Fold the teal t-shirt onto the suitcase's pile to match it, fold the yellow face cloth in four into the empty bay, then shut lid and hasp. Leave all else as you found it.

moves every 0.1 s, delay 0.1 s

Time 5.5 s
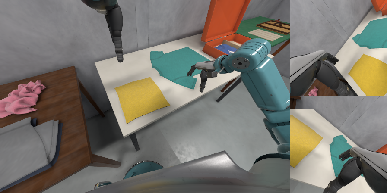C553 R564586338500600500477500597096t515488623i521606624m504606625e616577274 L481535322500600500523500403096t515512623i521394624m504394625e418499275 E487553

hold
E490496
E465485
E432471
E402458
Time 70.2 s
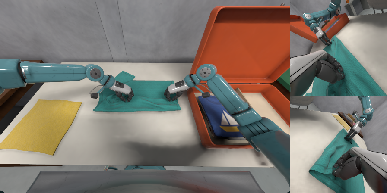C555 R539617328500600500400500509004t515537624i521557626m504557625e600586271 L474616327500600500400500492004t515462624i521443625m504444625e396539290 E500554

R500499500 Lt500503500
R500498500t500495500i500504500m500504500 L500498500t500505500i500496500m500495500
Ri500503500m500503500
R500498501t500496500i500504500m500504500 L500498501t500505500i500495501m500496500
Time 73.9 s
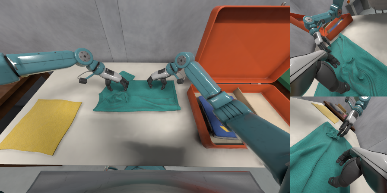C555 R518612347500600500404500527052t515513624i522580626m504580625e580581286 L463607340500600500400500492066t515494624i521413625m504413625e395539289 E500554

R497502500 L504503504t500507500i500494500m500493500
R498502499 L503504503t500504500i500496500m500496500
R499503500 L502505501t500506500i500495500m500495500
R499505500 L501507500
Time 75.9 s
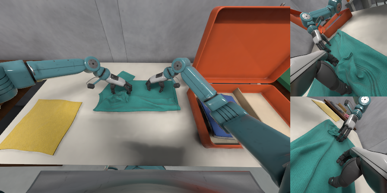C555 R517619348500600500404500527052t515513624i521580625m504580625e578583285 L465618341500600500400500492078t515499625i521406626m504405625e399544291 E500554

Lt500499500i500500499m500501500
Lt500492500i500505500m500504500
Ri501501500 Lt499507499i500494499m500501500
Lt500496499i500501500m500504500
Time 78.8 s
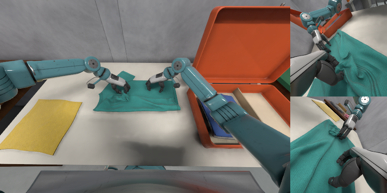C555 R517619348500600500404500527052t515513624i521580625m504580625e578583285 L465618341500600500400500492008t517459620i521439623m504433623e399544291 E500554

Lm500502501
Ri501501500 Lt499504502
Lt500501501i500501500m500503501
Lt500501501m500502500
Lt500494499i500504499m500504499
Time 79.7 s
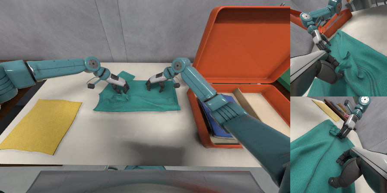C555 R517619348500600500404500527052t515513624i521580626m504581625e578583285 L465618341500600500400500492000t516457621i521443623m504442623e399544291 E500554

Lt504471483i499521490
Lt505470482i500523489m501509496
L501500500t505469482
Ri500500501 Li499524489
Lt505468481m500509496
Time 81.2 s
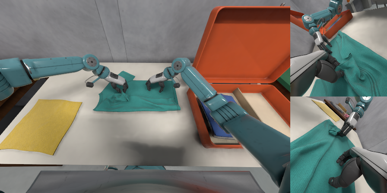C555 R517619348500600500404500527052t515513624i521580626m504580625e578583285 L465614341500600500400500492000t517456622i522443625m505447623e398542291 E500554

Rt500500501 L500480495i497528486m500510495
L500480493t504465479e494485496
Rm500500499 L500481491
L500481489m499511494
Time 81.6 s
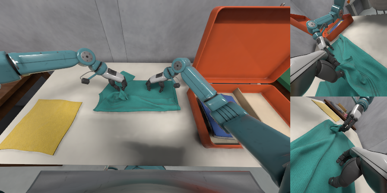C555 R517619348500600500404500527052t515513625i521580626m504580625e578584285 L465606338500600500400500492000t518456623i522443625m506447624e395538289 E500554

L500481487
Ri500500499 L500480484
Rt501500499m500500501 L500480480
L500481477
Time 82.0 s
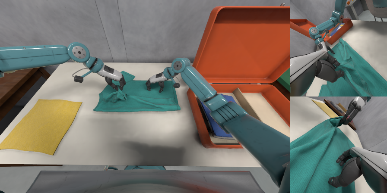C555 R517619348500600500404500527052t515513625i521580625m504580624e578583285 L465597332500600500400500492000t518456623i522443626m504449623e391533286 E500554

L500483474e488487487
Ri500500501 L500485472e488487486
L499488472
L499492472t504464478
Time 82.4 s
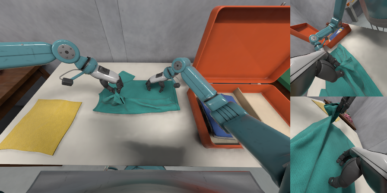C555 R517619347500600500404500527052t515513624i521580625m504580625e578584285 L465590320500600500400500492000t518456623i522443625m504449623e386527280 E500554

Rt500500501 L499496473499501500500
L499499474499502500500
L499502475500503500500
Ri499500500 L499504475500503500500
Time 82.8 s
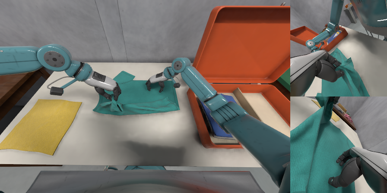C555 R517619347500600500404500527052t515513625i521580626m504580625e578583285 L465589308500600500400500494000t518456623i522442626m504449623e380526273 E500554

L499505476499503500500e495499492
L499507478499503500500i497529485
L499508479
Rt500500499m500501500 L499509480500502500500
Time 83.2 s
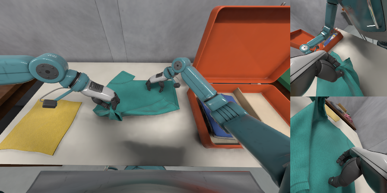C555 R517618347500600500404500527052t515514625i521580626m504580625e578583285 L464591299500600500400500497000t517456623i522442626m504449623e378526270 E500554

L499509482500502500500
Ri501501499 L499508485
L499508487500502500500
L499506490
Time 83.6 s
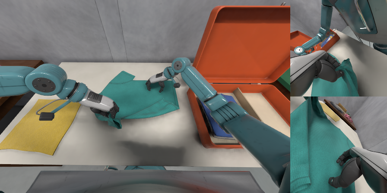C555 R517619347500600500404500527052t515513624i521580625m504580625e578583285 L464594292500600500400500500000t517456623i521442626m504449623e376528267 E500554

hold
Rt500500501i500500501
hold
L500500500
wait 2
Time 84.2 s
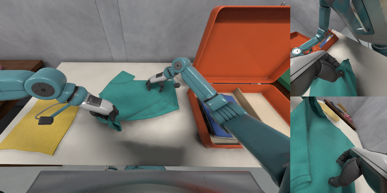C555 R517618347500600500404500527052t515514625i521581626m504580625e578583285 L464596290500600500400500501000t517456623i521442626m504449623e375529266 E500554

Ri500499500
L500500502
Ri499499500 L500500506
L499501509500499500500
Rt500499499 L499501511
L499500513
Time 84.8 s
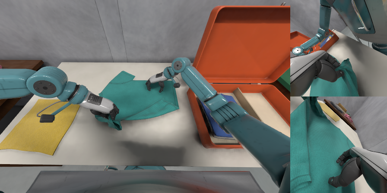C555 R517619347500600500404500527052t515514625i521580626m504580625e578583285 L463596292500600500400500500000t517456623i521442626m504449623e376529267 E500554

L499500514
L499501515500499500500
Ri501500500 L498501516e506497507
Rt500500501 L498501517500499501500
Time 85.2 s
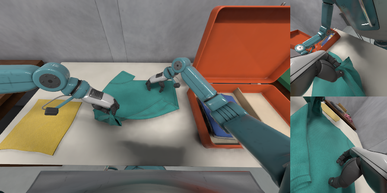C555 R517619347500600500404500527052t515513624i521580626m504580625e578583285 L463596298500600500400500499000t517456623i521442626m504449623e377530269 E500554

L498501517
Ri500501499 L498502517500499500500
Rm500500501 L498502518
L499503519499498500500
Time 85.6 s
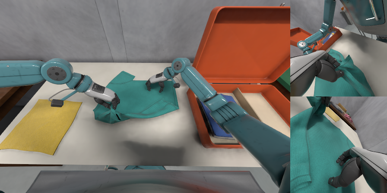C555 R517619348500600500404500527052t515513625i521580625m504580625e578584285 L462597305500600500400500498000t517456623i521442626m504449623e379529272 E500554

Rt500501500 L498505519497498500500
Ri500500501 L498507519495498500500
L498509519495498500500
L498510519495498500500
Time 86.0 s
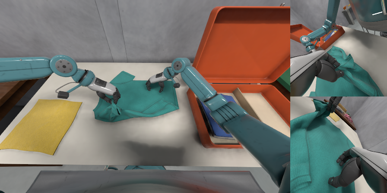C555 R517619348500600500404500527052t515513625i521581625m504580626e578583285 L461599314500600494400500495000t517456623i521442626m504449623e383532278 E500554

Rt500500499m500501500 L497511518494498501500
L498512517494498501500e512505513
L498512517495499500500e512505513
Rm500501500 L498511516495499500500
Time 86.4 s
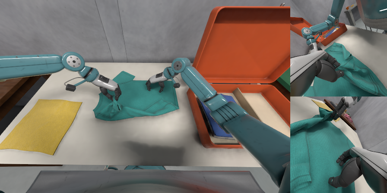C555 R517619348500600500404500527052t515513624i521580626m504580626e578584285 L461603320500599487400499493000t517456623i521442626m504449623e387534282 E500554

Rt500500501 L498510515495499500500
L499508514495499500500
Rm500501500 L499509512494500500500
L499508511494500501500
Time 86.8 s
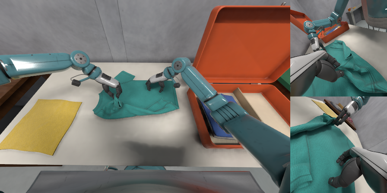C555 R517618347500600500404500527052t515513625i521580626m504580625e578583285 L460607327500598478400498492000t517456623i521442626m504449623e393538288 E500554

L499508510495500501500
L499506509496500500500
L499505507497500500500
Rt500500499i500499499 L500503505498500500500
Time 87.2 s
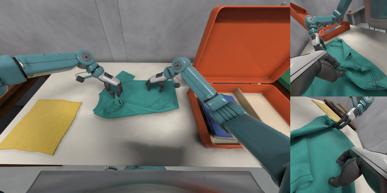C555 R517618347500600500404500527052t515513625i521580626m504581625e578583285 L459610330500596471400497492000t517456623i521442626m504449623e397541290 E500554

hold
L500501501
Ri500501500
Ri500501501
hold
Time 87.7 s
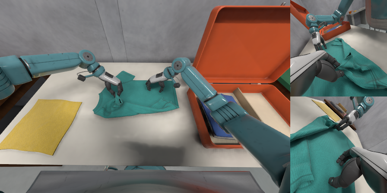C555 R517618347500600500404500527052t515513624i521581625m504580625e578583285 L459611331500595470400497492000t517456623i521442626m504449623e399542292 E500554

hold
Rt500500501
R500499500i500499500m500499500
R500496500500502500500
R501492499500503500500t500503500i500498500
R501490498500504500500t500508499i500495499m500498499
R501489497500504500500t501515498i500491499m500495499
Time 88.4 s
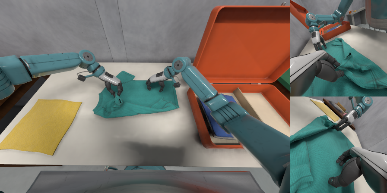C555 R517617347500600500404500529051t515514625i521579626m504580625e579583285 L459611331500595470400497492000t517456623i521442626m504449623e399542291 E500554

R502490496500505500500t500499500i500501500m500499500
R503492495500506500500t500495501i500502501m500500501
R503494494500508500500t499493501m500501501
R504496491500510500500t500499500i500499500m500499500
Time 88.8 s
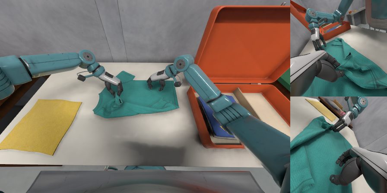C555 R518612345500600500407500537045t515518625i521577626m504578625e582584283 L459611331500595470400497492000t517456623i521442626m504449623e399542291 E500554

R506498487500512500500m500498500
R508499483500514500500t500502500i500498500m500499500
R510500479500514500500t500506499i500496499m500499499
R510500478500514500500t500502500i500498500m500498500
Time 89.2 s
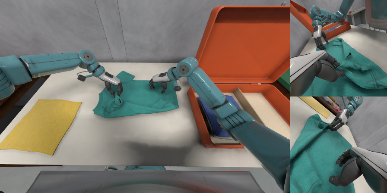C555 R520611340500600500414500552043t515518624i521576626m504576625e586587279 L459611331500595470400497492000t517456623i521442626m504449623e399542291 E500554

R510500478500515500500t500505499i500496499m500498500
R509500481499515500500t501513498i500491499m500495500
R500500500500500500500t500499500i500501500m500501500
Rt500508499i500495500m500496500
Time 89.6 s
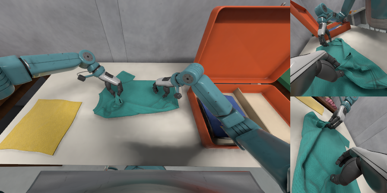C555 R523611334500600501422500563032t516525623i521570625m504574625e590590274 L459611331500595470400497492000t517456623i521442626m504449623e399542292 E500554

Rt501515496i499490498m500493499
Rt502524493i499484496m500490498
Rt502517494m500493498
Rt498483504i501511502m500504501
